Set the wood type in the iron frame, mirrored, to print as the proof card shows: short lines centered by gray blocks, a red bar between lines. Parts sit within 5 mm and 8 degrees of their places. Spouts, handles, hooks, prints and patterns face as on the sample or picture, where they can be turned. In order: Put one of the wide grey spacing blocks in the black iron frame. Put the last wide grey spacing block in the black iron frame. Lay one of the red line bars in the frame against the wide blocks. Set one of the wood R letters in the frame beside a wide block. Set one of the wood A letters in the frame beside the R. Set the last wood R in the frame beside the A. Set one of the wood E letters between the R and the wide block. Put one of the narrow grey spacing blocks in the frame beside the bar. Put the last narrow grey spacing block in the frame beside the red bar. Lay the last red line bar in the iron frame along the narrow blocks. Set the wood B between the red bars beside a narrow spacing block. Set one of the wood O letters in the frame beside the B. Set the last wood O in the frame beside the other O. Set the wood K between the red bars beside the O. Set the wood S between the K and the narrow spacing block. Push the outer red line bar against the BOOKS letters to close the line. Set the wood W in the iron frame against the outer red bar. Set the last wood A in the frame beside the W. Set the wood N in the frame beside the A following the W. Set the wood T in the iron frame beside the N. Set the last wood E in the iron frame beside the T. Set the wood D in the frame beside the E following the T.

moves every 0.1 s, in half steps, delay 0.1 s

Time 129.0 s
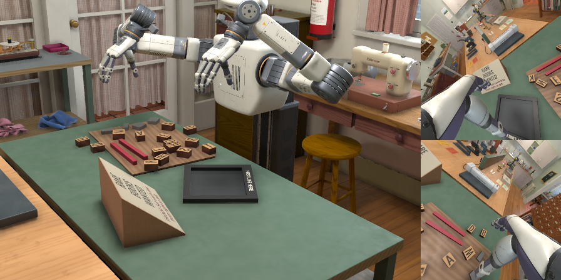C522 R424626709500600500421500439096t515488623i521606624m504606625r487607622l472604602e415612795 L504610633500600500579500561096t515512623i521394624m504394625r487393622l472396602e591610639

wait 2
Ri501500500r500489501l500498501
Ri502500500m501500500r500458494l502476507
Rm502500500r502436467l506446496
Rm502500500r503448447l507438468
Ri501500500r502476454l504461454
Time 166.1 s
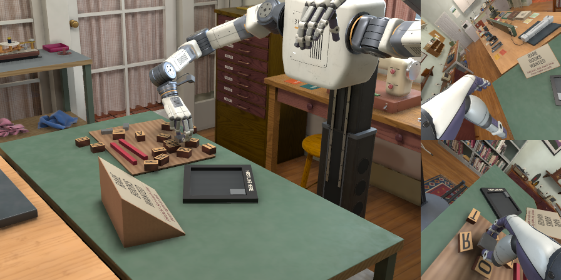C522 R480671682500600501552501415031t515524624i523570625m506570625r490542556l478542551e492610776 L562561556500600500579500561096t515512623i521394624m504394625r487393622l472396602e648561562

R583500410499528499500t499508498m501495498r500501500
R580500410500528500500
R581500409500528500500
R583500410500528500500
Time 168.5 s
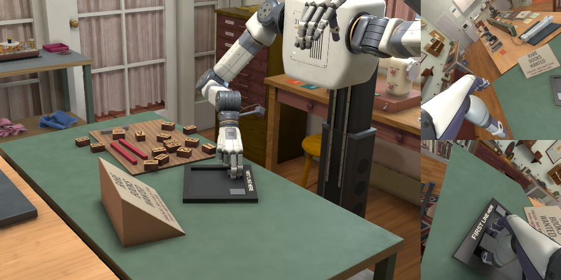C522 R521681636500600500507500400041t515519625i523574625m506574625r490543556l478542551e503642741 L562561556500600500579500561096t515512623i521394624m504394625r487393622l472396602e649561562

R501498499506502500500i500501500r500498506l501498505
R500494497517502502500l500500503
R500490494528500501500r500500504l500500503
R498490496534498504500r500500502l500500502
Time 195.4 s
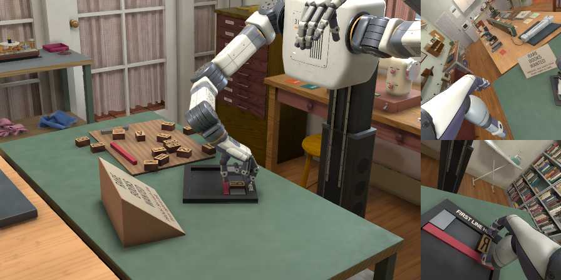C522 R522674611500600500600500502049t515515625i524579625m507579626r490540566l478539559e500622687 L562561556500600500579500561096t515512623i521394624m504394625r487393622l472396602e649561562

R480490544500534500500t500499500
R472492558500546500500
R464492570500556500500e460520620
R461492580500564500500
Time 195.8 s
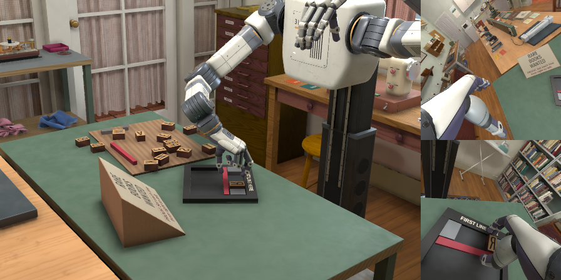C522 R518672620500600500597500478051t515514625i524580625m507580626r490540566l478539559e495626699 L562561556500600500579500561096t515512623i521394624m504394625r487393622l472396602e649561562

R458492583500568500500
R459494584501570499500
R459494584501570499500
R459496584500570500500
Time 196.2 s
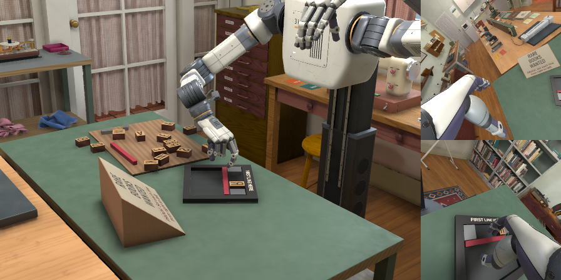C522 R509670636500600500577500436051t515514625i524580625m507580626r490540566l478539559e489628726 L562561556500600500579500561096t515512623i521394624m504394625r487393622l472396602e649561562

R459496584500570500500
R461498583500568500500
R458498586500570500500
R459498584500568500500
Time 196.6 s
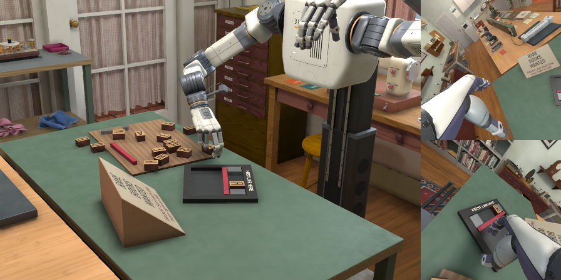C522 R501669653500600500540500408051t515514625i524580625m507580626r490540566l478539559e491627752 L562561556500600500579500561096t515512623i521394624m504394625r487393622l472396602e649561562

R459498584501568499500
R459500582501568499500
R459500582500570500500
R459500584500570500500
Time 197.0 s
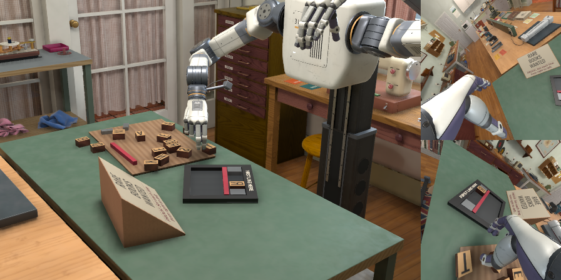C522 R492669671500600500488500401051t515514625i524580625m507580626r490540566l478539559e498617778 L562561556500600500579500561096t515512623i521394624m504394625r487393622l472396602e649561562

R459500584500570500500
R459500584501570499500
R459502582501570499500
R458504583500570500500
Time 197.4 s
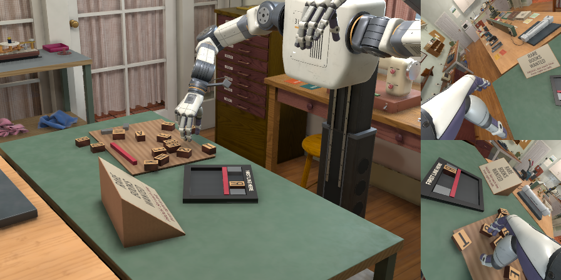C522 R485669686501600500449500414051t515514625i524580625m507580626r490540566l478539559e502610788 L562561556500600500579500561096t515512623i521394624m504394625r487393622l472396602e649561562

R457504585501570501500
R459504584501570501500
R459504584500570500500
R459506584500570500500
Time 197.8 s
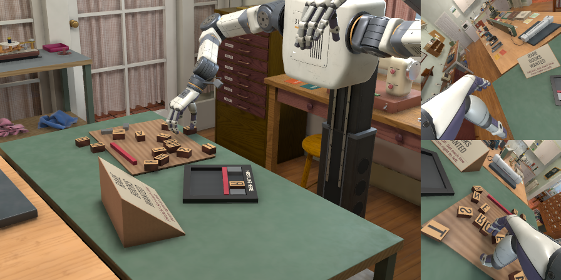C522 R477670702500600500416500446051t515514625i524580625m507580626r490540566l478539559e505600796 L562561556500600500579500561096t515512623i521394624m504394625r487393622l472396602e649561562

R457506585501572499500
R458506583501570499500
R458504583500570500500
R462504581500566500500
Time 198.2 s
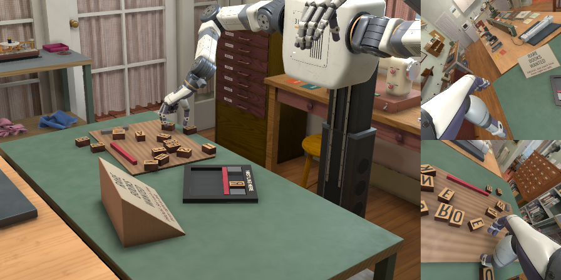C522 R469671719501600500400501491051t515514625i524580625m507580626r490540566l478539559e505591798 L562561556500600500579500561096t515512623i521394624m504394625r487393622l472396602e649561562

R466504571500558500500
R472502558503548500500
R480502541503536500500
R487500526500524500500
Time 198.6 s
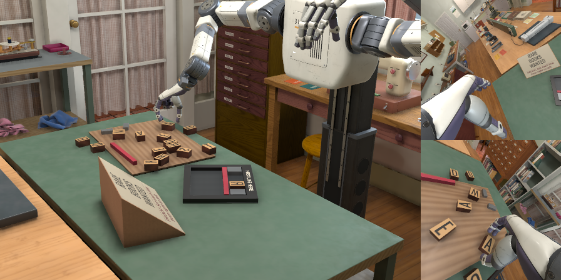C522 R463671732500600500404500528051t515514625i524580625m507580626r490540566l478539559e503585798 L562561556500600500579500561096t515512623i521394624m504394625r487393622l472396602e649561562

R494500513
hold
hold
R500500500
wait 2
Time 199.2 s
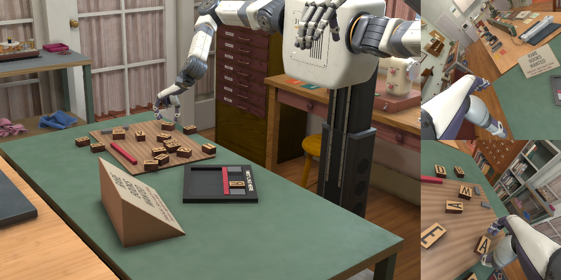C522 R461671735500600499406500535051t515514625i524580625m507580626r490540566l478539559e503584797 L562561556500600500579500561096t515512623i521394624m504394625r487393622l472396602e649561562

hold
R500512500
R500524500501502501500
R500530500
R500528500t500505500i500495500m500495500
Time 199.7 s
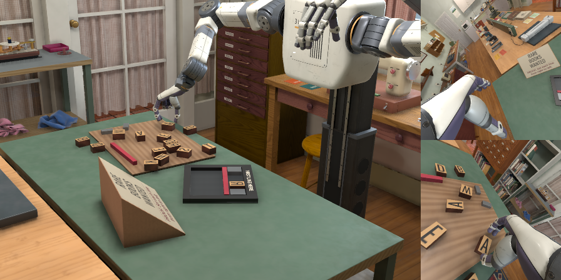C522 R461673734500600500406500535051t515514625i524580625m507580626r490540566l478539559e505588798 L562561556500600500579500561096t515512623i521394624m504394625r487393622l472396602e649561562

R500520500
Rt500505500i500495500m500495500
R500502500t500504500i500495500m500494500
Rt500504500i500495500
